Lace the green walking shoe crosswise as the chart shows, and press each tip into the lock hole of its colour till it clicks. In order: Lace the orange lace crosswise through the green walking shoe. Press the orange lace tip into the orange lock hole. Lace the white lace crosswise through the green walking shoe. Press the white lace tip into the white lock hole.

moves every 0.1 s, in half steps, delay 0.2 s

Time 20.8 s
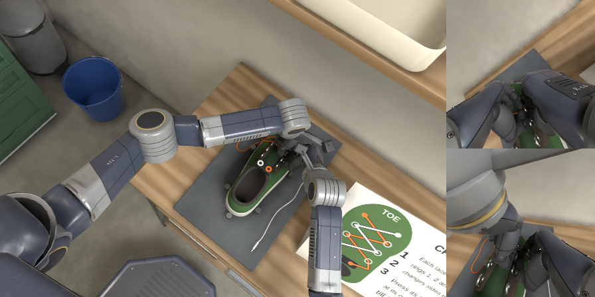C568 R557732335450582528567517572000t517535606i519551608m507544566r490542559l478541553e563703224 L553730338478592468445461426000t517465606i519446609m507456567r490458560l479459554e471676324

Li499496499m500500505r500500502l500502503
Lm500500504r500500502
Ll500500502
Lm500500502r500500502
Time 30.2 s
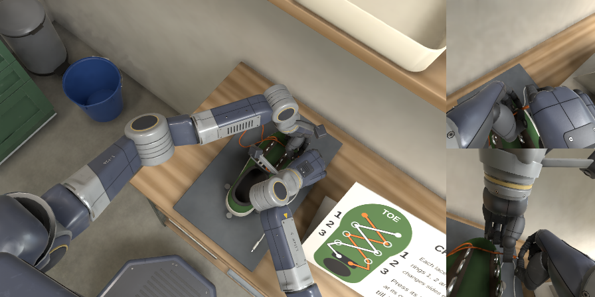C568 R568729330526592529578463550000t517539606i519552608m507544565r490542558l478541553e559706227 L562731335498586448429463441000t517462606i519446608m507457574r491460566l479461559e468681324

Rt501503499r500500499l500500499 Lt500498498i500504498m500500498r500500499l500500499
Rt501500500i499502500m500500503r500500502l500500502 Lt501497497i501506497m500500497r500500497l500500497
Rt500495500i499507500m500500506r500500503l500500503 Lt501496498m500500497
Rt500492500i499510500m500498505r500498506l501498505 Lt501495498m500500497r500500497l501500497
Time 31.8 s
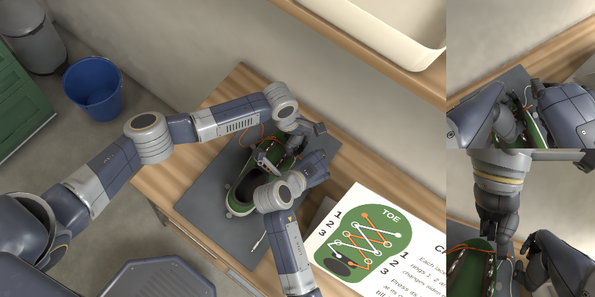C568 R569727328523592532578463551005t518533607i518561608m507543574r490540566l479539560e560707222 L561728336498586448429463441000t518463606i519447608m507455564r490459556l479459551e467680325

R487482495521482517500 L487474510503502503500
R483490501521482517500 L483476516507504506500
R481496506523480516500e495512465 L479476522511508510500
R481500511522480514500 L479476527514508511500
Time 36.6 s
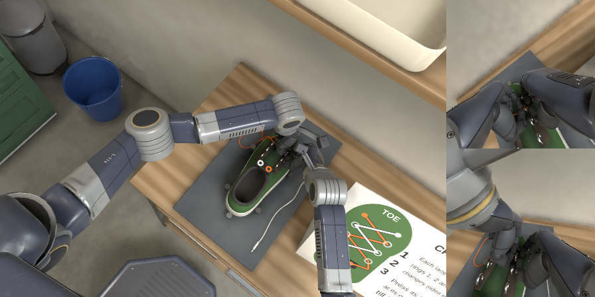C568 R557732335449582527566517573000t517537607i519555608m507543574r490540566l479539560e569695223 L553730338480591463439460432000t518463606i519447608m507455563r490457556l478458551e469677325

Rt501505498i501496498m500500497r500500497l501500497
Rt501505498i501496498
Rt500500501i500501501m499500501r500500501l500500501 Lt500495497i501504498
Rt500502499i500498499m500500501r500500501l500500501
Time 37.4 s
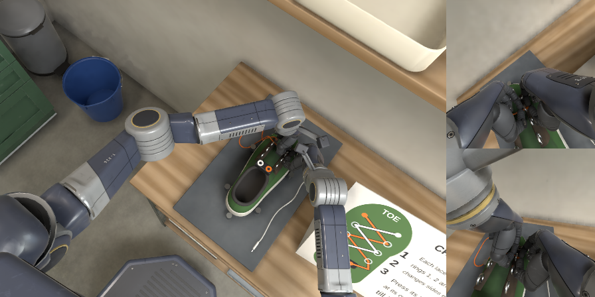C568 R557732335449582527566517573000t517536606i519552607m507543571r490540563l479540557e569695223 L553730338481591463439460432000t518462606i519447608m507455563r490457556l478458551e469677325

Rm500500497l501501498 Lt500499499i500501499
Rm500500497r500501497l500501498 Lt500501500i500499500
Lt500502500i500498500
Rm500500497r500501497l500500498 Lt500504500i500496500
Lt500505500i499495500
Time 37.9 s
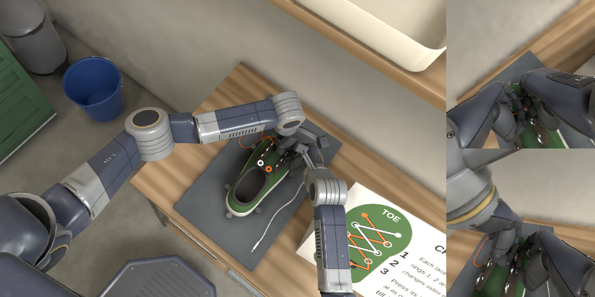C568 R557732335449582527566517573000t517536606i520552607m506543567r490541560l479541554e569695223 L553730338480591463439460432000t517463606i519447608m507455563r490457556l478458551e469677325

Rt500505498m500501498r500501498l500501498 Lt500503500i499494500m500501505r500501502l500501501
Lm500501506r500502506l500502505
Lm499500506r500502504l500501504
Lm499500506r500503504l501501506
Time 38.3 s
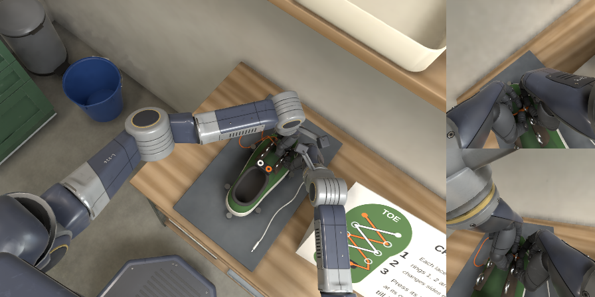C568 R557732335449582527566517573000t517537606i520552607m506544564r490542557l478541552e569695223 L553730338481591463439460432004t517467606i518441608m507455564r490457556l478459551e469677325

Lm500501505r500502504
Lm500500502l501501504
Lm500500502l500500502
R501500497t501505498m500501499r500501499 L497496499r500499502
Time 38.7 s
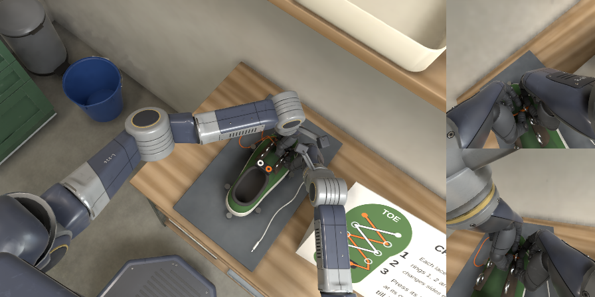C568 R557732335449582527566517573000t517537606i520552608m506544564r490542556l478542551e569695223 L553730338480591463439460432005t517467606i518439608m506456572r490461562l479461557e469677325

R504500494 L498494501
R508500490e505496491 L498488501
R511500486 L498482501
R510500484 L497476503
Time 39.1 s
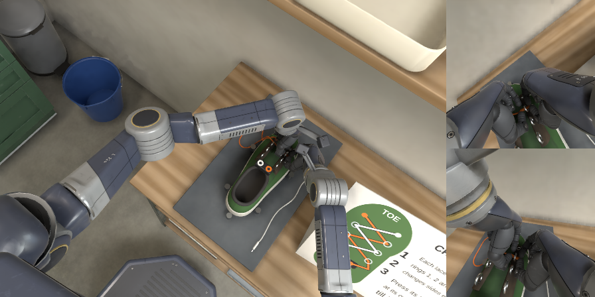C568 R557732335449582527566517573000t517537606i520552608m506545563r490543556l478542551e569696222 L553730338481591463439460432005t517467606i518439608m506456574r490460565l478461559e469677325

R507500486497502499500 L498474505
R504500489497502497500 L495476504
R502498495498502496500 L496482502
R499498498499502498500 L496490502
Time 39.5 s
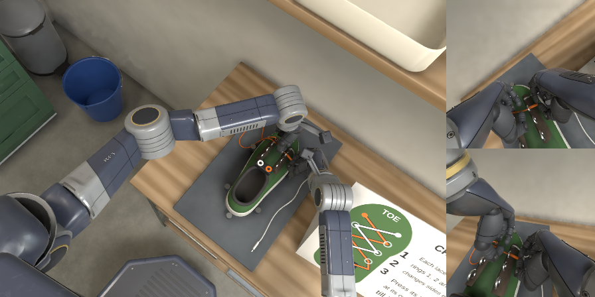C568 R560732332450582527567517572000t517537606i520552608m506545563r490543556l478542551e570695220 L553725339481591463439460432005t517467606i518439608m506456574r490460565l478461559e469675326

hold
hold
R500498496
R501496493499500498500 L497498499
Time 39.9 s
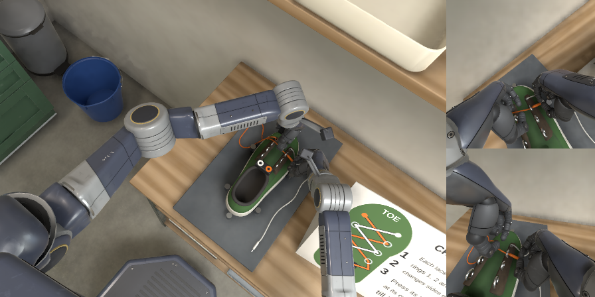C568 R560732331451583527568517571000t517537606i520552608m506545563r490543556l478542551e570695220 L553723340481591463439460432005t517467606i518439608m506456574r490460565l478461559e469674326

R504494489501500497500 L497496499
R508494488504500494500 L497494497500498496500
R510494484507500486500 L497494497499498492500
R510494482511502480500 L497496497499500492500
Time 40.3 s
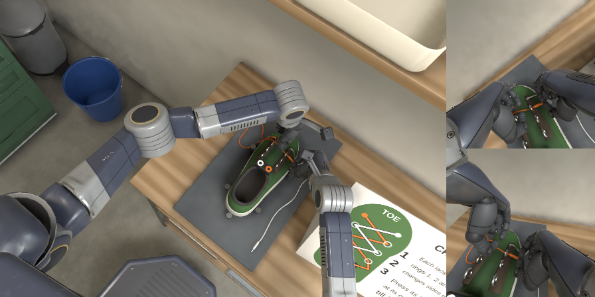C568 R562732330452584527568516571000t517537606i520552608m506545563r490543556l478542551e571696217 L553723340481591463439460432005t517467606i518439608m506456574r490460565l478461559e468674327

R504490485514502478500 L499498492500500489500
R502488486515500476500e497512473 L502500486500500489500e485508507
R500484489516500473500 L506502480498500490500
R496482491516502473500 L510502474498500490500
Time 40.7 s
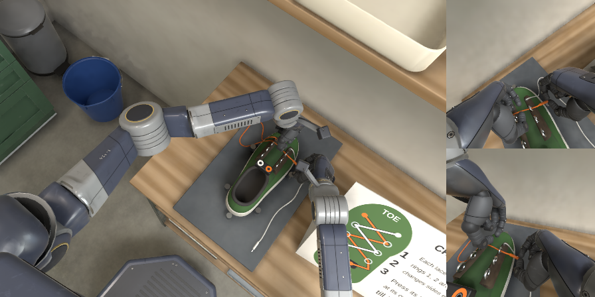C568 R564731327463587534570502571000t517537606i520552608m506545563r490543556l478542551e570698212 L553722339487592463437463431005t517467606i518439608m506456574r490460566l478461559e465676328

R494482492516502473500 L509504472498500490500
R495482494516502473500 L510502474499500492500
R495486494512500479500 L506502480499498494500
R496492495509500485500 L504502485499500494500
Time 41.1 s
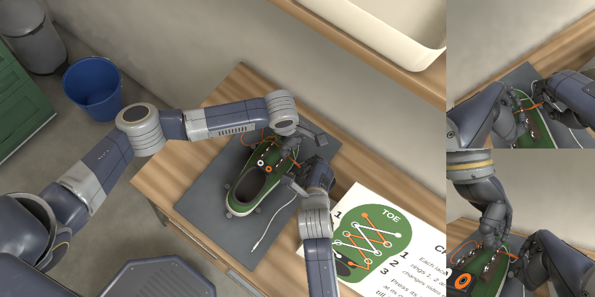C568 R565727325482587545569478569000t517537606i520552608m506545563r490543556l478542551e567703207 L556723334494592462434467432005t517467606i518439608m506456574r490460565l478461559e463679328

R499496498
hold
hold
hold
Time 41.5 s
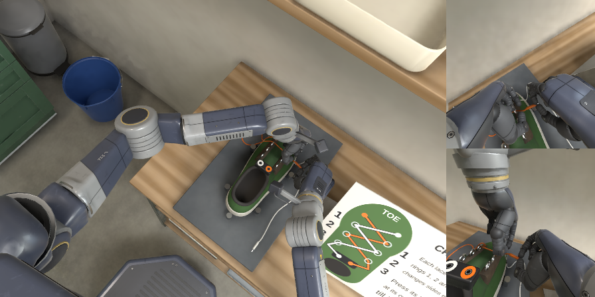C568 R565725325492586551566466567000t517537606i520552608m506545563r490543556l478542551e564707204 L558724331497592461433469432005t517467606i518439608m506456574r490460565l478461559e463681328

L500500496
L504502489
L507504486
L509506485499500498500t500496501i500505500
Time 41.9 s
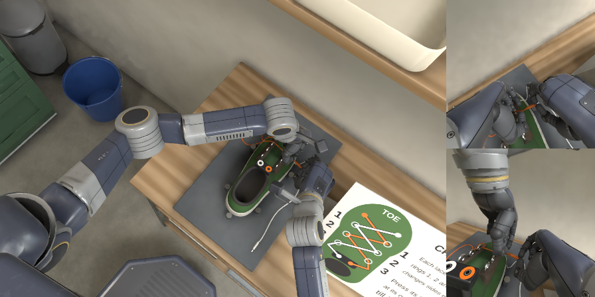C568 R565725325492586551566466567000t517537606i520552608m506545563r490543556l478542551e564707204 L558724330497592461433469432005t517467606i518439608m506456574r490460566l478461559e463681328

R497498499 L508506488
L505502491t500496500i500506499
L500500496i501506500
Li501505500
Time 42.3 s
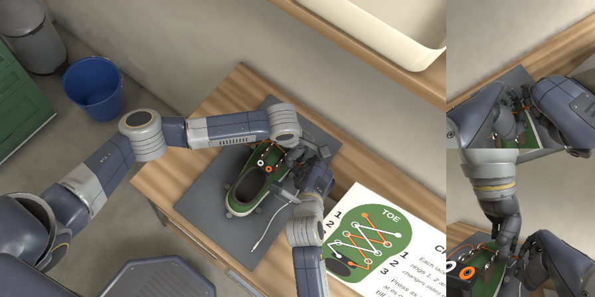C568 R565725325492586551566466567000t517537606i520552608m506545563r490543556l478542551e564707204 L560725328498592461433469432000t517464607i518444608m506456574r490460566l478461559e465681326

Lt500498500
Lt500501499i500501498
Rt501503498i500497498 Lt500498498i500503497m500500499r500500499l501500499
Rt500501499i500499499 Lt501496497i501505497m500500497r500500497l501500497
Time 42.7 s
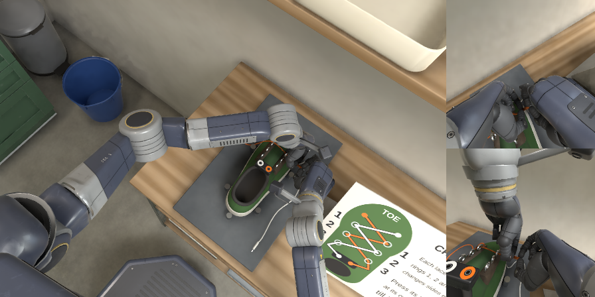C568 R565725325492586551566466567000t517537606i520552608m506545563r490543556l478542551e564707204 L560725328498592461433469432000t517463607i519447609m506456574r490460566l478461559e465681326

Rt500499500i500501500 Lt501495497i501505497
Rt500498500i500502500 Lt501494497i501506497m500500497r500500497l501500497
Rt500496500i500504500 Lm500500497r500500497l501500498
Rt500495500i499508500m500499504r500499504l501498502 Lm500500497l500500498
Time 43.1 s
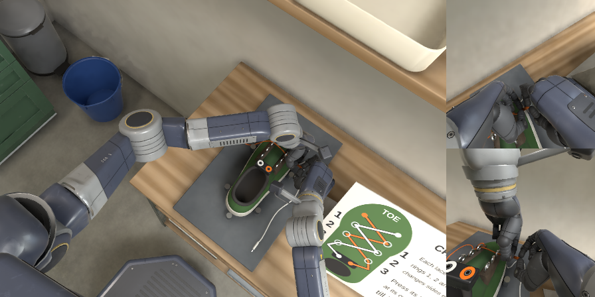C568 R565725325492586551566466567000t517537606i519553608m506545563r490543556l478542551e564707204 L560725328498592461433469432000t518464606i519448608m506456571r490460563l479461557e465681326

Rt500498500m500498507l500499503 Lm500500497r500500497l500500498
Rm500498507r500498507l501498505
Rm500500506l500499504 Lm500500497r500499497l500499498
Rm500500505r499500503
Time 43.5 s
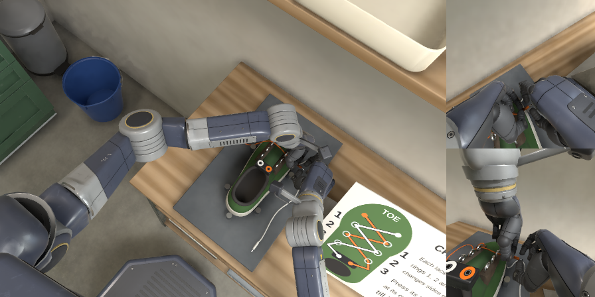C568 R565725325492586551566466567004t517533606i519561608m506543569r490541560l478540554e564707204 L560725328498592461433469432000t518464606i519448608m506456567r490460559l479461554e465681326

Rr500500502l500500502 Lm500500497l500499498
R501496497r500500502 L494496501
R502496495r500500502l500500502e507492497 L491492504m500499498r499499499l500499499
R503494492r500500502 L485478511505498496500
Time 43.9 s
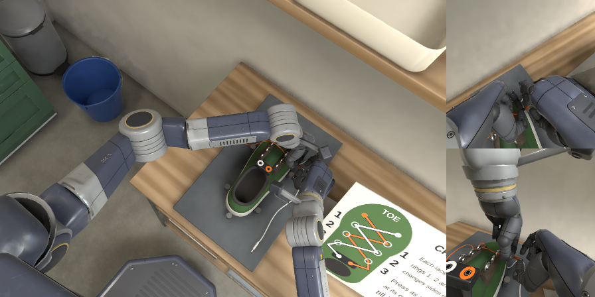C568 R565725325492586551566466567004t517533606i518561608m506543574r490541564l478540557e564707204 L560725328498592461433469432000t518464606i519448608m507456564r490459557l479459552e465681326

R505492491 L480460518511498491500
R505488491l501499501 L474440525518496485500r500498499e460488527
R504486494497500499500 L469424529520496480500e452484530
R501486497492500501500 L465416529521496479500e451482528
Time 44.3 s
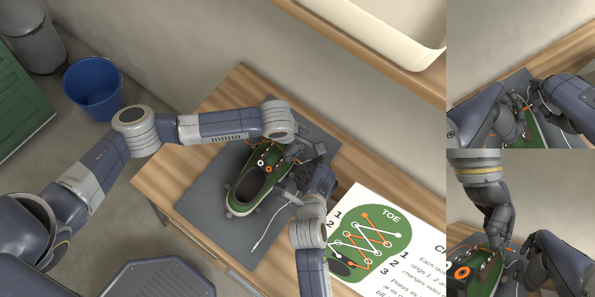C568 R567724323492586551566466567004t517533606i518561608m506543574r490541566l478539559e565705203 L557717332505595468433479429000t518464606i519448608m507455563r490458556l478459551e458680331

R496484500487500506500t500503500i500497500 L463412530520496482500
R493484503480500509500t500502499i500498499r500500499l500500499 L462412528517496484500
R490484507473500512500t500502500i500497500r500499500l500501500 L461414526516496486500
R488482508467500515500i500499499r500500499 L459416525514498487500e464476516
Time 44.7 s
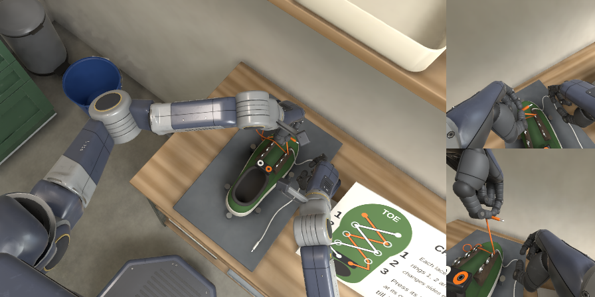C568 R566721323489590542567475570001t517535606i518559608m506543574r490541566l479539560e570699207 L549698339520597483434500425000t518464606i519448608m507455563r490457556l478459551e447676336

R486482508466500517500t500501501i500499501r499500500 L458418523511498491500e464470516
R484482509466500517500t500500499i500499500r500500499 L458418523511498491500e469468514
R485484507465498516500t500501500r500500501l500499500 L461418524511498491500e468472512
R485484507465498516500t500501499i500498499r501500500 L459418525510498489500e469474510
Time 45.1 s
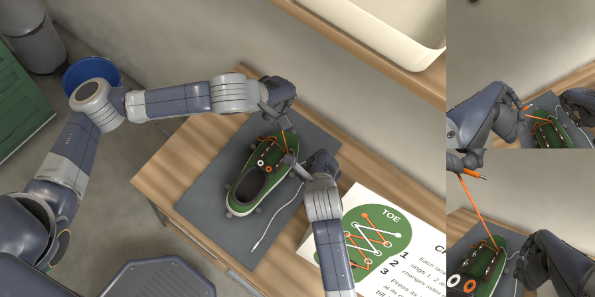C568 R563718324477595519568502573000t517536606i518558608m506543574r490540566l479540560e575687220 L541680345528596493436513425000t518464606i519448608m507455563r490457556l478459551e439670340

R486484508465500516500t500499500i500500501 L460418523512498488500e468476508
R486486508465500516500t500500501i500500501 L460418523513498490500e470472507
R486486508465500516500t500500501r499500500 L459418525511498491500
R488486508465500516500 L459420525510496489500
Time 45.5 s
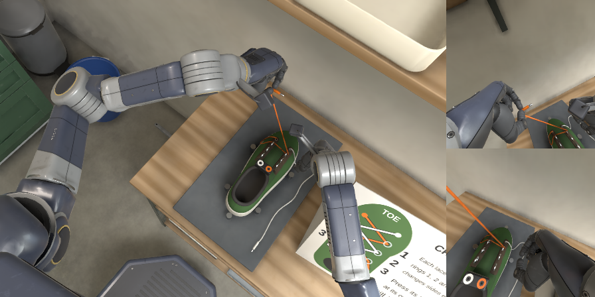C568 R560714325465593493566530569000t517536606i518558608m506543574r491540566l479539560e573677234 L533662351536593502439526425000t518464606i519448608m507455563r490457556l478459551e432664342

R488486508467500515500 L460426523511496491500
R487490506473498512500 L462446522509498491500
R488492503480498509500 L464474523506500493500e465500500
R491496504487500506500 L472512517e471522498
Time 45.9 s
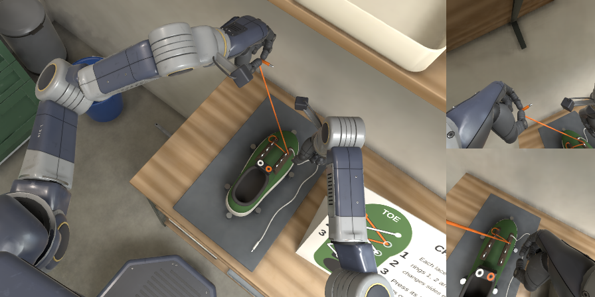C568 R557712326455584471561553559000t518536607i518558608m506543574r490540566l478539560e567669248 L524647357543590510443536426000t518464606i519448608m507455563r490457556l478459551e426660342

R491498504 L483544510499500498500e478542495
R489500505498500501500 L498574501497500497500e481556491
R487502506 L510592493493498499500
R486502508 L515600489491498500500
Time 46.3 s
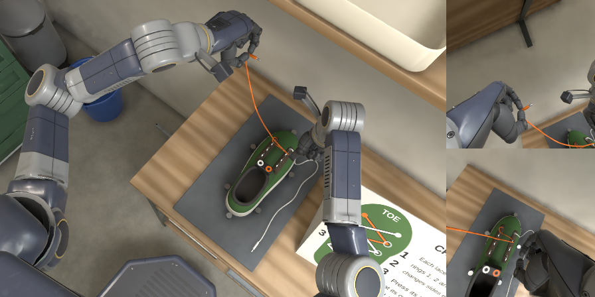C568 R554711328453581465559558556000t518536607i518558608m506543574r490540566l478539560e564667252 L521656360545589510443537426000t518464606i519448608m507455563r490457556l478459551e420668341

R486500508 L518602485491500500500
R486500508 L517604484494502501500e492566477
R484500509 L515604484494500501500e493560475
R484502509 L516602486491500500500e496562471
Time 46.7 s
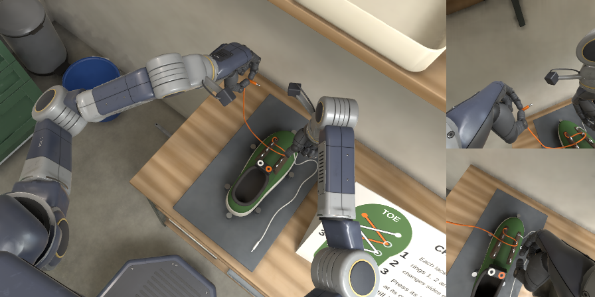C568 R552712330453581465559558556000t518536607i518558608m506543574r490540566l478539560e562667254 L524676358545589505444533424000t518464606i519448608m507455563r490457556l478459551e419680338

R486502508 L518602485491500500500e499560470
R486504508 L517602484489500500500e501556469
R485508507 L515600480485500500500e501550469
R487516506 L515594476478498501500e505542472
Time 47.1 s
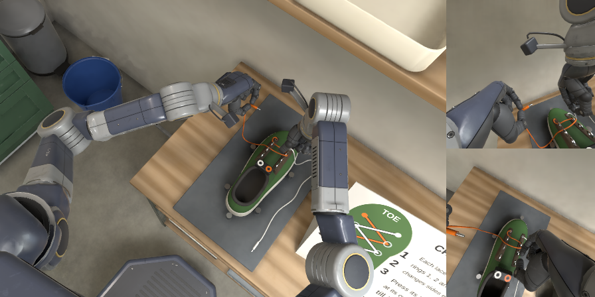C568 R549712332453581465559558556000t518536607i518558608m506543574r490540566l478539560e560667256 L528699355545589499444528422000t518464606i519448608m507455563r490457556l478459551e418693332

R489524505 L514588472474498501500e507536473
R490530502 L514580467470500501500e512528477
R490534502 L516570467466500502500
R492532501 L515552471470500502500
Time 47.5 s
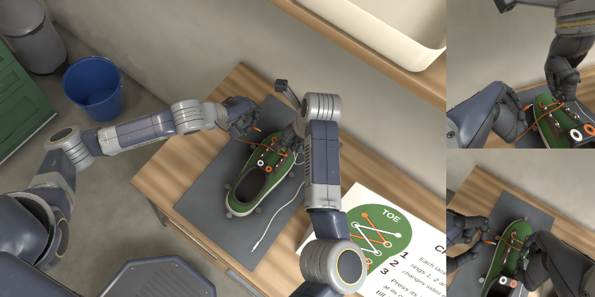C568 R546717334453581465559558556000t518536607i518558608m506543574r490540566l478539560e557668258 L531719350545588484444513418000t518464606i519448608m507455563r490457556l478459551e419703325

R494528501 L514536478475500503500t500493496i501505497
R496520500 L511522486481500502500
R496512500 L507510490488500499500
L502502495
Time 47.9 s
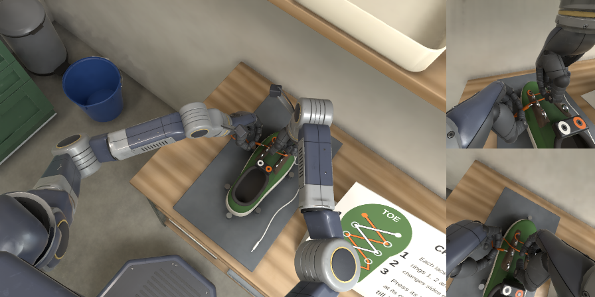C568 R544724335453581465559558556000t518536607i518558608m506543574r490540566l478539560e555672259 L535731343543583464444493417000t518464606i519448608m507455563r490457556l478459551e423707322

L501498497
hold
hold
hold
hold
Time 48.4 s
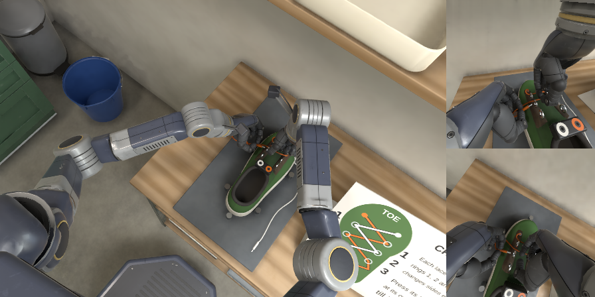C568 R544725335453581465559558556000t518536607i518558608m506543574r490540566l478539560e555672259 L535731343544581462444492418000t518463606i519448608m507455563r490457556l478459551e423707322

hold
R500500496 L501500497
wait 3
R497500497506498495500e510498493 L501498497502502504500
R494502496514496492500 L501498497504506505500
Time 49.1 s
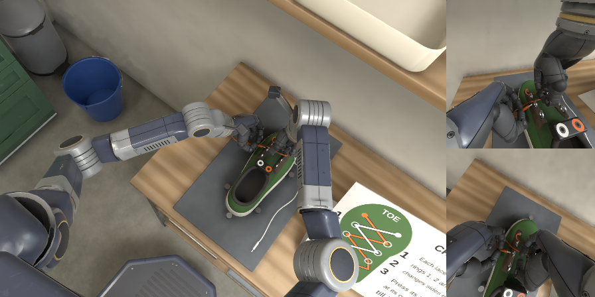C568 R544725335453581465559558556000t518536607i518558608m506543574r490540566l478539560e555672259 L535731343544581462444492418000t518463606i519448608m507455563r490457556l478459551e423707322

R493504494519492489500 L503498497507510506500t500495497i501505498
R490506493523492487500 L503498497508512507500
R493508494519494489500 L505496496506508504500i501504498
R497508497512494492500 L506496493503504501500
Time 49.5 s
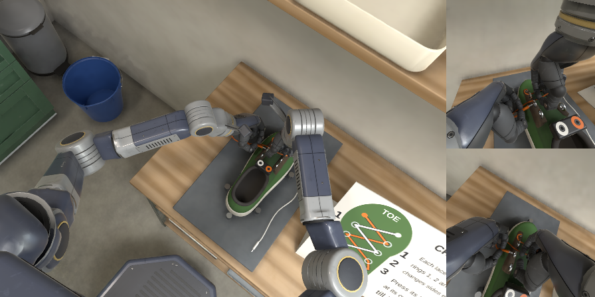C568 R543726335461589475560545566000t518536607i518558608m506543574r490540566l478539560e561675252 L536731343538585463439492421000t518463606i519448609m507455563r490457556l478459551e425705324

R500508500 L507496492499502498500
R504506505504500498500 L510496493498500496500
R504502505502500499500 L510496493
R501500502i500501500 L511496491e509492505
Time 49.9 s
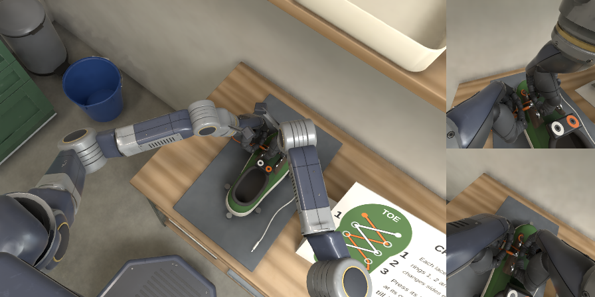C568 R544728336465591479560539570000t518536607i519557608m506543574r490540566l478539560e562677250 L538731342538585463437493422000t517463606i519448609m507455563r490457556l478459551e426704325

L510494489
R499498498t500504500i500496500 L508494490
R499498498t500505500i500495500 L507494492
Ri501495500 L505496496
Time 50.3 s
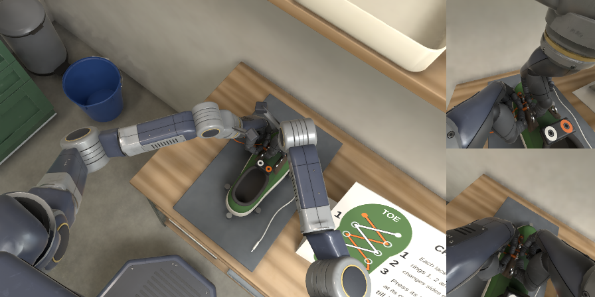C568 R544728336465591479560539570000t518536607i519558608m506543574r490540566l478539560e562677251 L540730340538585462438493422000t517463606i519448609m507455563r490457556l478459551e427703325

Rt500498499i501495499
Rt500501499i500498499 L500498496
Rt501504497i501496497m500500499r500500499l501501499
Rt501507497i501496497m500500497r500500497l501500497
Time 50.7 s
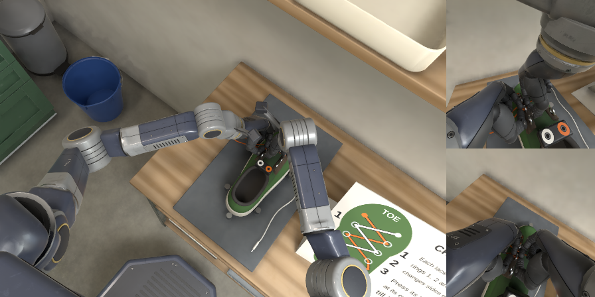C568 R544728337465591479560539570000t517537607i519553609m507543574r490540566l478539560e562677251 L541729340538585463438493422000t517463605i519448609m507455563r490457556l478459551e428703326

Rl501500497 Lt501497499i500503498
Rm500500497r500500497l501500497 Lt500499500i500501500
Rm500500497r500500497l501501497 Lt500501500i500499500
Rm500500497 Lt500502500i500498500
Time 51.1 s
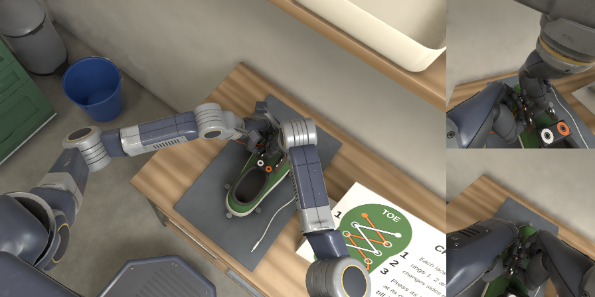C568 R544728336465591479560539570000t517538607i519553608m507543571r490540563l479539557e562677251 L541729340538585463438493422000t517463606i519448608m507455563r490457556l478459551e428703326

Rm500500497r500500497l500500498 Lt500504500i500496500
Rm500500497r500501497l500500498 Lt500505500i500495500
Lt500503500i499491500m500501505r500502504l500501502
Rm500500497r500501498l500501498 Lt501500501i499491500m500501506r500501504l501502505
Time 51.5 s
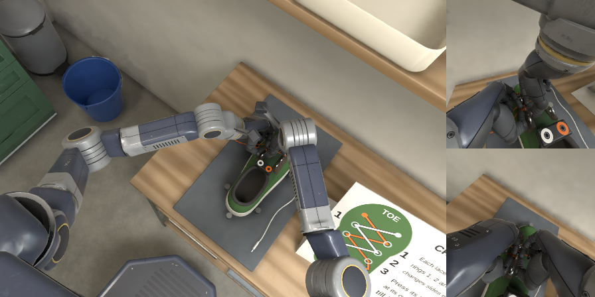C568 R544728337465591479560539570000t517538607i519553608m507543567r490540560l479540554e562677251 L541729340538585462438493422001t517466606i519445608m507455563r490457556l478459551e428703326

Li499493500m500500506r500502507l500501504
Li499499500m500500506
Rm500501499r500501499l500501499 Li500502500m500501505r500500503l500500502
L499498498i500503500r500500502
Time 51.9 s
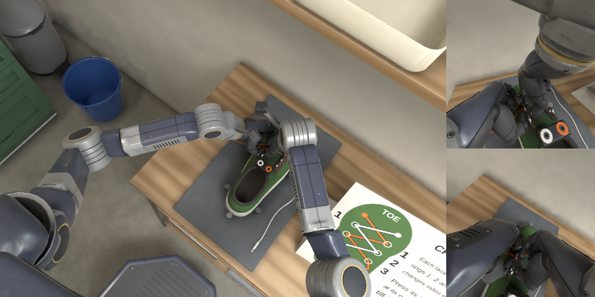C568 R544728337465591479560539570000t517538607i519553608m507543564r490541557l478541552e562677251 L541729339538585462438493422006t517467606i518436608m507456569r490459562l478460556e428703326

Lm500500502r500500502
R503498497m500501499r499501499 L499496498t500501500r500500502l500500502
R506496495 L497494499r500500502
R509494491500502500500 L496488502
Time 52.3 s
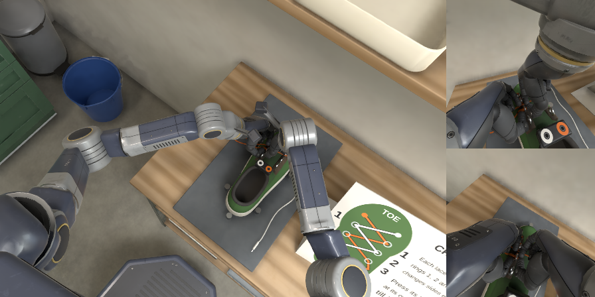C568 R544728336465591479560539570000t517538607i519553608m507544563r490542557l478541551e562677251 L541729340538585463438493422004t518467607i518438608m507457574r490460565l478460557e428703326

R513492490499502498500 L495482502l501500501
R513490490498502495500 L493478503
R509490491497502493500 L491478504t500499500l501501501
R506492493497500493500 L491482504
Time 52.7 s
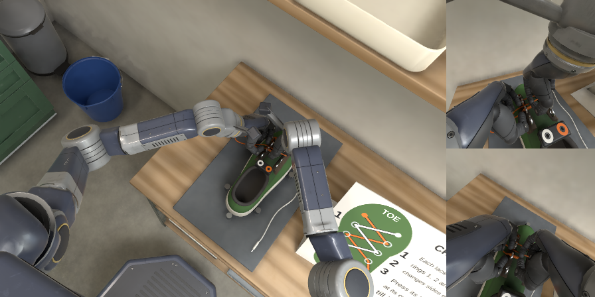C568 R546727335466592479561538569000t517538607i519553608m507545563r490542556l478541551e563677250 L540727340538585463438493422005t517468607i518439608m507456574r490460566l478460559e428702326

R502494495495500494500 L495486502
hold
L499496498
R499498498
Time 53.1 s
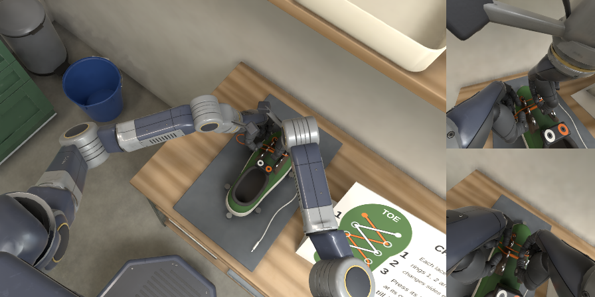C568 R548726334470593476563538568000t517538607i519553608m507545563r489542556l478541551e563675250 L539723341538585463438493422005t518467607i518439608m507456574r490460566l479461560e428701327

hold
L499498498499500498500
R501494497 L499498498497500497500
R502492495 L497498499495500494500
R503488492 L497498499492500488500
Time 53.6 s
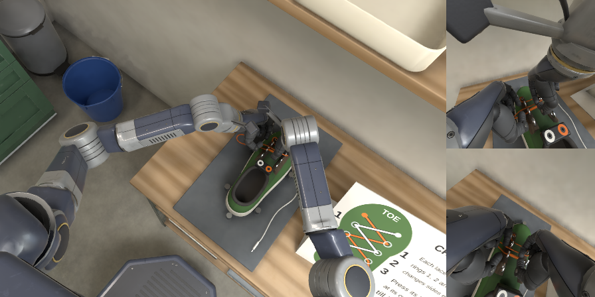C568 R548726334470593476564538567000t517538607i519553608m507545563r489542556l478541551e563675251 L539723341539584462438493422005t518467607i518439608m507456574r490460566l479461560e427701327

R506484489 L497498499489500485500
R508482488502500499500 L497498499486500484500e487514491
R509482487504500498500 L499498498484502485500
R511486486513498499500e521502473 L506496495481504493500
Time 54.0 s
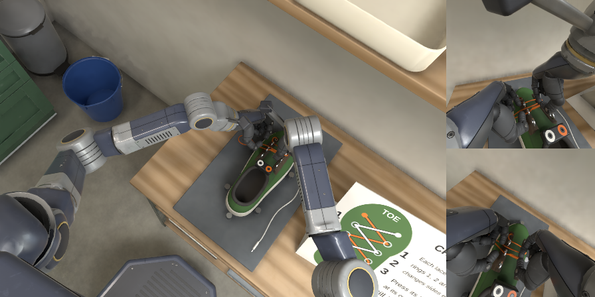C568 R549723333471593477564537568000t517538607i519553608m507545563r489542556l478541551e565674249 L539723341547576455437493423005t518467607i518439608m507456574r490460566l479461560e424705324

R514488487522496499500e529510456 L514494492478508505500
R512492488528494498500e528522446 L520492486478510514500
R510494489532494499500e525530443 L522490486479512521500
R510494489530494499500 L522488486486510526500
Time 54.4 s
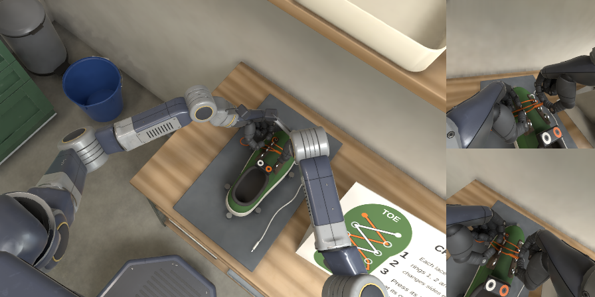C568 R552720331472596490562526574000t517538607i519553608m507545563r489542556l478541551e570676240 L541721340543569441433480428005t518467607i518439608m507456574r490460566l479461560e429702327

R508494490526496499500 L520488486492508532500
R507494492526496499500 L518490487498508534500
R506496493524496500500 L517490488500506535500
R507496492523496498500 L517492488500506535500
